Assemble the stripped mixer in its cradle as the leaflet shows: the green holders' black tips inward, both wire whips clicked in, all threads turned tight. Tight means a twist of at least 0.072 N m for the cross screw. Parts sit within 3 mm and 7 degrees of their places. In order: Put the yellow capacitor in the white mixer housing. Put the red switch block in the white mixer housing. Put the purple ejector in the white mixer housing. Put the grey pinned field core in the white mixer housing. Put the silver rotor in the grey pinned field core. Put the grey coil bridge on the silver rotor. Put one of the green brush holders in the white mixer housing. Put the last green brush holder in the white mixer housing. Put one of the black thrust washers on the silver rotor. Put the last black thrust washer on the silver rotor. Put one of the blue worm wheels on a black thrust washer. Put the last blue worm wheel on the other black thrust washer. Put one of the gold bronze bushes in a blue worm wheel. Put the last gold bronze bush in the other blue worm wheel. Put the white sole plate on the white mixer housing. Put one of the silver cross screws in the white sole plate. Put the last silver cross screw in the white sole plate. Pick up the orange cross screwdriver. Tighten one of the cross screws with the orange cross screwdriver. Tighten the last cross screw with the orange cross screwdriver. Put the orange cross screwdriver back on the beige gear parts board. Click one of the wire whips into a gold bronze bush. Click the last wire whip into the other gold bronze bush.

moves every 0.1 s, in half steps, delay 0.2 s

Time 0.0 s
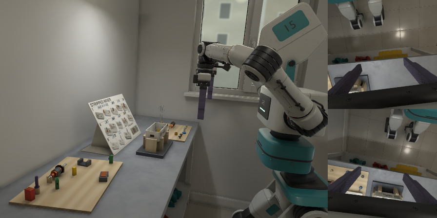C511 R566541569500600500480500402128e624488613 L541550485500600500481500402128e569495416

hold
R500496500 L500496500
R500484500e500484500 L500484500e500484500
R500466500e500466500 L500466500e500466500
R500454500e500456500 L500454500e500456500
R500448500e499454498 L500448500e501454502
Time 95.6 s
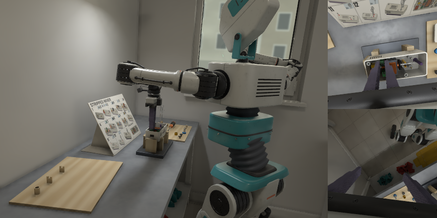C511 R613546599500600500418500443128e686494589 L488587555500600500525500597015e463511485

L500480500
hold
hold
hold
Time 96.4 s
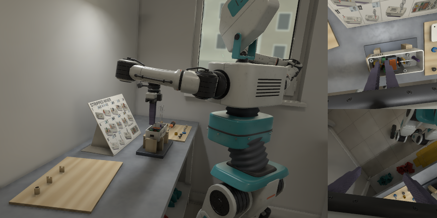C511 R613546600500600500418500443128e686494589 L488580553500600500525500597015e463508483

L490432411
L490430404
L490430404
L491430406
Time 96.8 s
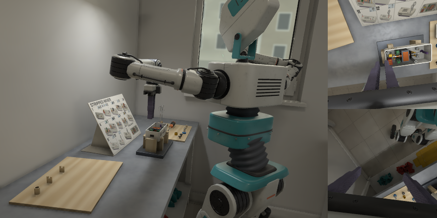C511 R613546599500600500418500443128e686494589 L486567535500600501525499597015e461504467

L490430409
L492436415
L493450433
L496466453498500501500
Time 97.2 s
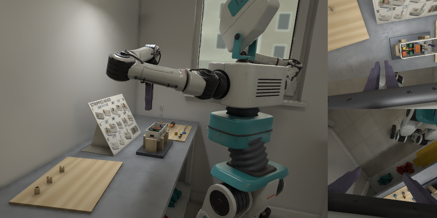C511 R613546599500600500418500443128e686494589 L484552515500600501525499597015e463503447

L497482476
hold
L500500500
hold
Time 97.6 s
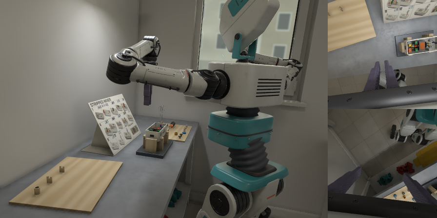C511 R613545599500600500418500443128e686494589 L483546507499600501525499597015e465504438

hold
B498500493
B494500480
R502500499 B490500466
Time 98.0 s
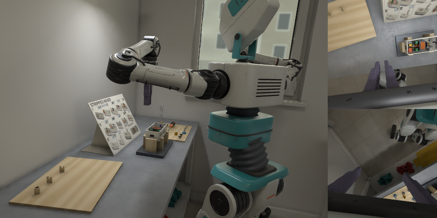C511 R614546599500600500418500443128e686494589 L483546507499600500525500597015e465504438

R504500499 B486501454
L501500502 B483501443
L501500502 B480501435
R502500499 B479501430
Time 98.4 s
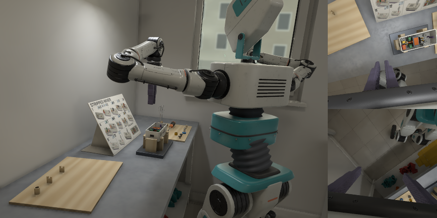C511 R629546592500600500412500453128e697494576 L489546515500600500536500593015e463504448

B478501428
B478502428
B479502430
B481501436
